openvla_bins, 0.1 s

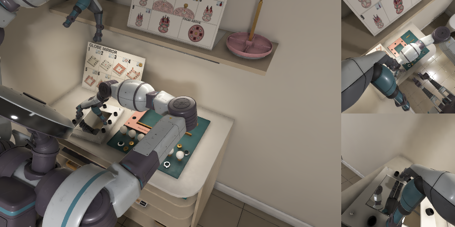R -441 36 1332, -8 79 60, -96 -23 17, 119, tips 21 -23 147, 30 139 148, 6 139 149. L -337 -322 922, -30 95 8, -53 -10 -84, 119, tips 21 14 152, 30 -130 154, 6 -130 154. Base. Camera 1017, 3 -71 -70

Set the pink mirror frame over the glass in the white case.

128 127 127 128 128 128 255 128 129 128 128 128 128 128 128 128 128 128 128 128 128 128 255 128 128 128 128 128 128 128 128 128 128 128 128
